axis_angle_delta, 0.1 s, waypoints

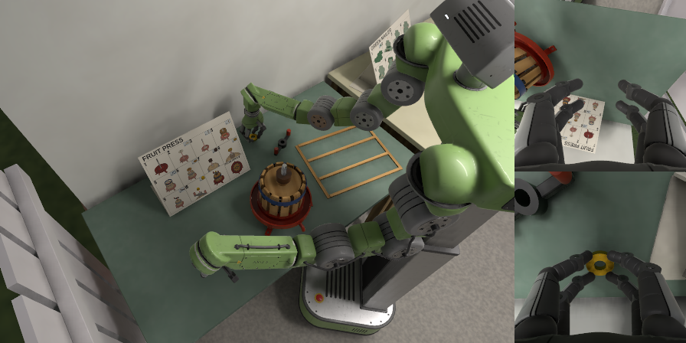R 554 -393 6, 0 0 -100, 70 71 0, 20, tips 19 -18 146, 18 18 146, -18 16 146, -18 -16 146. L 559 266 228, 12 -30 -94, 63 76 -16, 51, tips 18 33 146, 18 -33 146, -18 -34 146, -18 33 146. Base. Camera 380 611 1220, 8 -55 -83, -99 -15 0

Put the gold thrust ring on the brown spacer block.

right position: -2.1 1.6 1.9; rotation: -0.43 0.82 -0.39 5.3; gripper: 0.5; thumb: 0.0 0.9 -0.3; index: 0.0 -1.3 -0.5; middle: 0.0 -1.3 -0.5; ring: 0.0 1.3 -0.5
left position: 0.0 0.0 0.0; gripper: 5.1; index: 0.0 -0.1 0.0; middle: 0.0 -0.2 0.0; ring: 0.0 0.1 0.0
base: 0.0 0.0 0.0
